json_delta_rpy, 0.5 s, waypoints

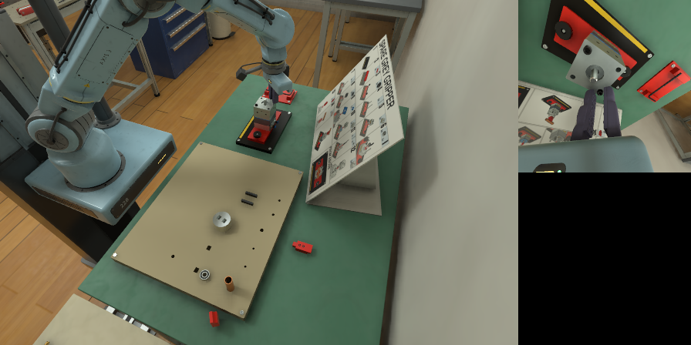R 465 375 95, 0 0 -100, -73 68 0, 13. Base. Camera 712 -303 602, -26 58 -77, 92 38 -2

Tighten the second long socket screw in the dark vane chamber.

{"arm": {"position": {"x": -1.4, "y": -6.3, "z": -0.4}, "rotation": {"roll": 0.0, "pitch": 0.0, "yaw": 58.7}}, "base": {"forward": 0.0, "left": -0.2, "turn_left": 0.0}}
